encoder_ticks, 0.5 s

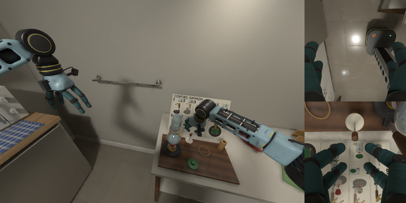R joints 80 31 -84 80 67 -76 -39, 614 -145 984, 33 1 -94, 1 100 1, 29, tips 19 -23 131, 19 23 131, -19 23 131, -19 -23 131. L joints 160 70 -135 97 112 -110 112, 403 407 1230, 0 0 -100, 0 -100 0, 112, tips 19 66 131, 19 -66 131, -19 -66 131, -19 66 131. Torso joints 754. Base. Camera 141 18 1473, 81 16 -56, 20 -98 0
2959,2406,1090,2959,2810,1183,1601,29,19,-23,131,19,23,131,-19,23,131,-19,-23,131,3863,2848,512,3151,3328,801,3321,112,19,66,131,19,-66,131,-19,-66,131,-19,66,131,754,0,0,2048

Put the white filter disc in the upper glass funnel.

2947,2399,1076,2948,2793,1203,1606,30,19,-23,131,19,23,131,-19,23,131,-19,-23,131,3863,2847,512,3150,3328,801,3320,112,19,66,131,19,-66,131,-19,-66,131,-19,66,131,754,0,0,2048
